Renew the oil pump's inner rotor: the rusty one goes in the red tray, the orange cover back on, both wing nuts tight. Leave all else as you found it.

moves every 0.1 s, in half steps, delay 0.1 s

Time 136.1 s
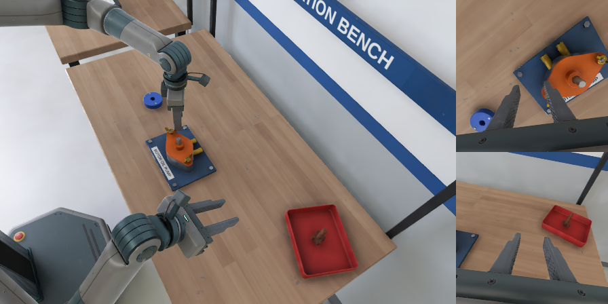C555 R515682332567558547558500418046e419699261 L475709420499600500504501400048e402637465

L426500470
L422500508
L434500538
L469498563
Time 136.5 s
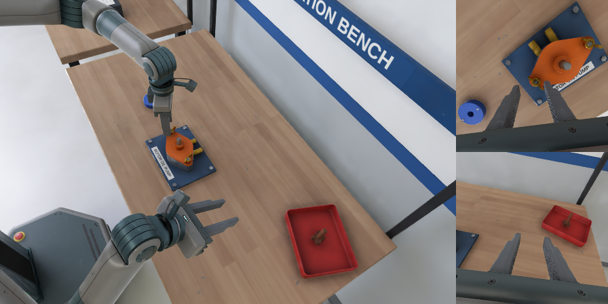C555 R515682332567558547558500418046e419699261 L465709418500600501504501400049e399638469

L502500567
L541500554
L568498529
L572498491
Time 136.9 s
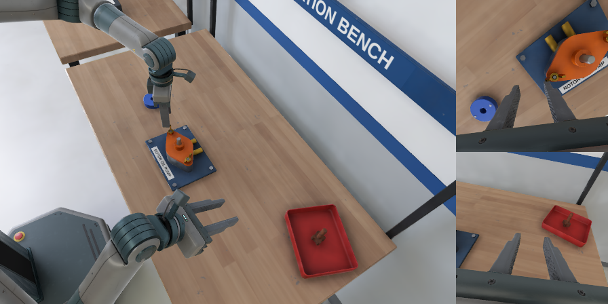C555 R515682332567558547558500418046e419699261 L468709427499600500504500400049e397637473

L559496463
L525498441
L490498434
L453498448
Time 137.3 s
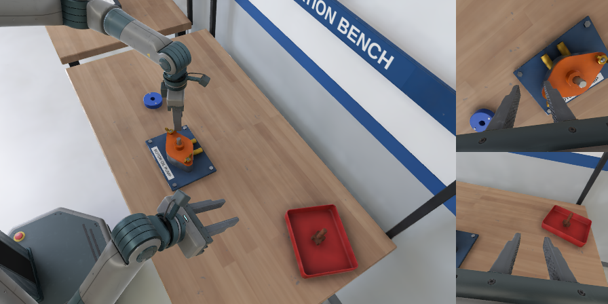C555 R515682332567558547558500418046e419699261 L475709422499600500504500400048e402637466

L426498470
L422498508
L434498538
L470498561
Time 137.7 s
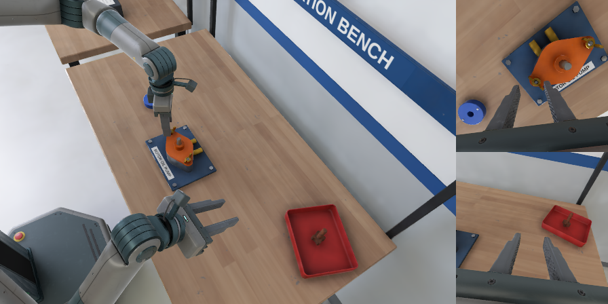C555 R515682332567558547558500418046e419699261 L465709418500600500504500400049e399638469

L504500568
L541500554
L568498529
L571496493
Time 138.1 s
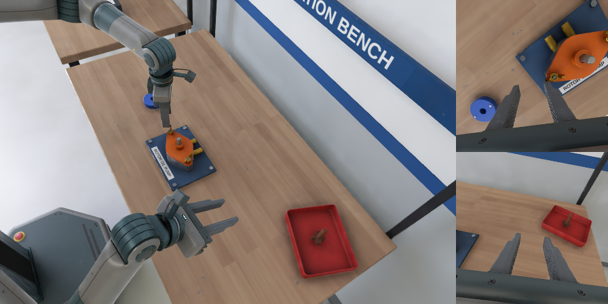C555 R515682332567558547558500418046e419699261 L466709427499600500504500400049e395638475

L559496461
L525496441
L490498434
L455498453
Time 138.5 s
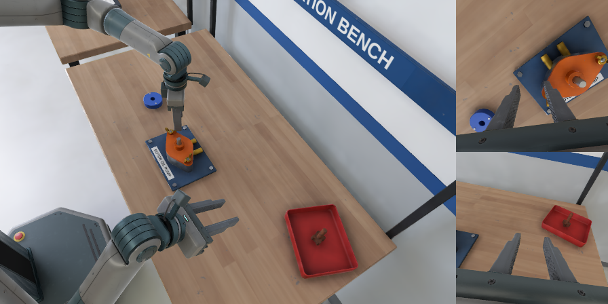C555 R515682332567558547558500418046e419699261 L475709422499600500504500400048e402637466

L435498475
L454500486
L484504482500496500500
L506512481500480500500
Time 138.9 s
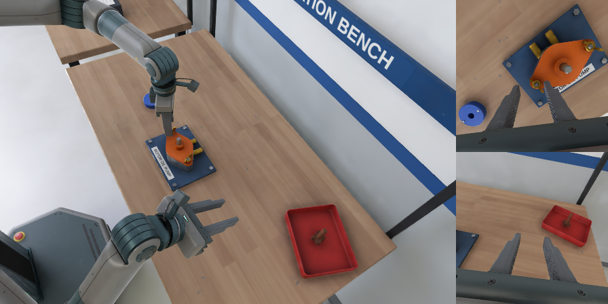C555 R515682332567558547558500418046e419699261 L468709417500600500504500400049e400638468

L511518485500462500500
L504516495500462500500
hold
hold
